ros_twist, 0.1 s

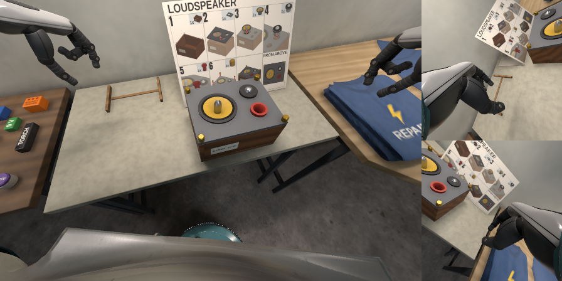R 484 -321 216, 0 -1 -100, 94 34 0, 10, tips 15 29 124, 15 65 125, 6 44 75. L 485 318 214, 0 0 -100, -94 34 0, 33, tips 15 -14 125, 15 -80 125, 7 -44 74. Base. Camera 197 6 426, 51 4 -86, 8 -100 0

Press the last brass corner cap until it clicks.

right_twist: {linear: {x: 0.000, y: 0.000, z: 0.000}, angular: {x: 0.00, y: 0.00, z: 0.00}}
right_gripper: {position: 0.009}
right_thumb: {thumb_x: 0.000, thumb_y: 0.000, thumb_z: 0.000}
right_index: {index_x: 0.000, index_y: 0.000, index_z: 0.000}
right_middle: {middle_x: 0.000, middle_y: 0.000, middle_z: 0.000}
left_twist: {linear: {x: 0.000, y: 0.000, z: 0.000}, angular: {x: 0.00, y: 0.00, z: 0.00}}
left_gripper: {position: 0.032}
left_thumb: {thumb_x: 0.000, thumb_y: 0.000, thumb_z: 0.000}
left_index: {index_x: 0.000, index_y: 0.000, index_z: 0.000}
left_middle: {middle_x: 0.000, middle_y: 0.000, middle_z: 0.000}
cmd_vel: {linear: {x: 0.000, y: 0.000}, angular: {z: 0.00}}
